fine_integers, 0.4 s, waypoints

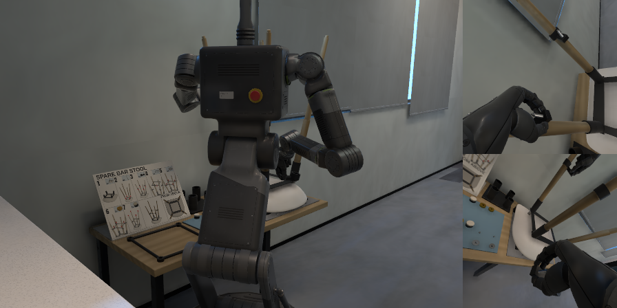R 282 -90 810, 20 -10 -98, 84 54 11, 16, tips 14 31 124, 23 62 125, 6 63 125, -10 43 56, -22 42 51. L 634 256 1016, 0 23 -97, -96 -28 -7, 17, tips 15 -30 124, 24 -62 125, 6 -63 125, -10 -43 56, -22 -42 51. Base. Camera -1390 -372 1266, 93 29 -21, 29 -96 0
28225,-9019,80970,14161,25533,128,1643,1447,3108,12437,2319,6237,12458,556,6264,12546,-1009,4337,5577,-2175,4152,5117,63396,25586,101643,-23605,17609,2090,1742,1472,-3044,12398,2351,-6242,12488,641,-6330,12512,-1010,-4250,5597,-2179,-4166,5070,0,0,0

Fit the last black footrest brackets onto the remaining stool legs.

28213,-9004,81006,14152,25515,136,148,1628,5443,11618,2182,5231,12162,526,5089,11991,-1041,4283,5586,-2117,4107,5161,63393,25591,101687,-23608,17600,2098,2327,1476,-2714,12422,2365,-6592,12507,642,-6569,12535,-1025,-4277,5591,-2138,-4167,5058,1,-5,-3
